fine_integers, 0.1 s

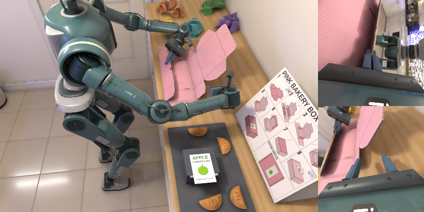R 597 -164 77, 6 85 -53, 100 -8 -1, 60. L 419 115 38, -59 -64 -49, -68 7 73, 3. Base. Camera 194 -968 917, 10 66 -74, 98 -18 -3
59682,-16379,7748,-16765,-15463,-9294,5967,41876,11520,3780,16453,-12735,-1029,261,0,0,0

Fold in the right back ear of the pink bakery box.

59677,-16376,7652,-16835,-15461,-9298,5967,40962,11739,3691,16750,-14088,563,0,9,-1,-1
